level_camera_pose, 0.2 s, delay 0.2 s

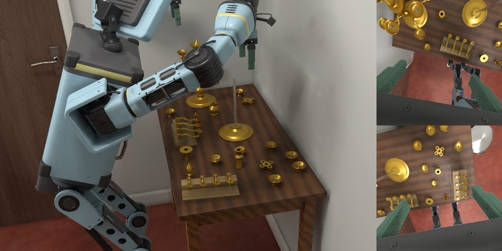R 158 592 1458, 0 100 0, 15 0 -99, 110. L -95 552 1878, 3 100 1, 16 0 -99, 110. Base. Camera 1055, -4 50 87, 100 8 0
R539648614500600500515500401110 L476638720503600501516500401110 B500500500

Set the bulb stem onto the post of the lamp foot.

L483659708518598504521500402070
